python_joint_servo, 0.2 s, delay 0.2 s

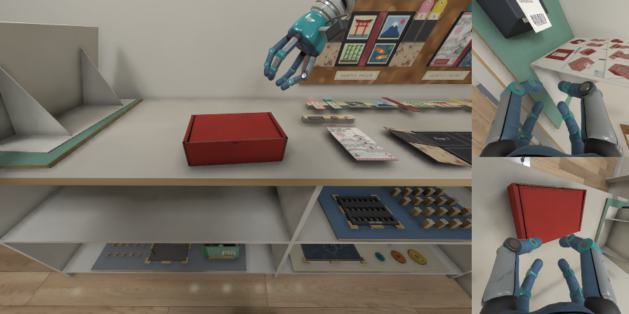R joints 72 35 -53 63 102 -78 -13, 573 -98 973, -4 57 -82, 66 63 40, 40, tips 0 -27 123, 27 0 123, 0 27 123, -27 0 123. L joints 52 111 -100 105 -75 -17 10, 414 624 921, 83 4 -55, 53 24 81, 37, tips 0 25 123, 25 0 123, 0 -25 123, -25 0 123. Torso joints 450. Base. Head 0 38. Camera 163 0 1055, 79 0 -62, 0 -100 0
right.servo_j([1.259, 0.617, -0.930, 1.102, 1.785, -1.354, -0.228])
right.gripper.move(0.040)
right.move_thumb(0.000, -0.027, 0.123)
right.move_index(0.027, 0.000, 0.123)
right.move_middle(0.000, 0.027, 0.123)
right.move_ring(-0.027, 0.000, 0.123)
left.servo_j([0.916, 1.929, -1.753, 1.837, -1.304, -0.291, 0.177])
left.gripper.move(0.037)
left.move_thumb(0.000, 0.025, 0.123)
left.move_index(0.025, 0.000, 0.123)
left.move_middle(0.000, -0.025, 0.123)
left.move_ring(-0.025, 0.000, 0.123)
torso.move(0.450)
base.move(0.000, 0.000, 0.000)
head.move(-0.001, 0.664)

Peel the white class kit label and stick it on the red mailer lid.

right.gripper.move(0.041)
right.move_index(0.028, 0.000, 0.124)
left.servo_j([0.948, 1.702, -1.936, 1.385, -1.615, -0.588, 0.342])
left.move_thumb(0.000, 0.025, 0.124)
left.move_index(0.026, 0.000, 0.123)
left.move_middle(0.000, -0.026, 0.123)
left.move_ring(-0.026, 0.000, 0.123)
